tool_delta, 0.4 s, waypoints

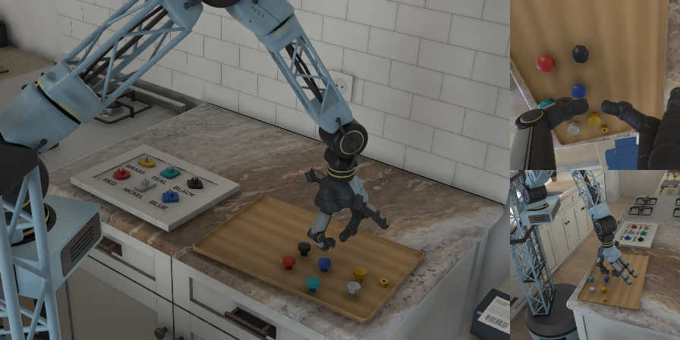R 210 928 1391, 3 100 2, 78 -4 62, 19, tips 0 -22 158, 30 124 157, 0 20 160, -30 124 157. Camera 1913, 1 47 88, 100 -2 0

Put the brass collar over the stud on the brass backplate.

R381535516500500491501t500501500i500500500m500500500r500500500
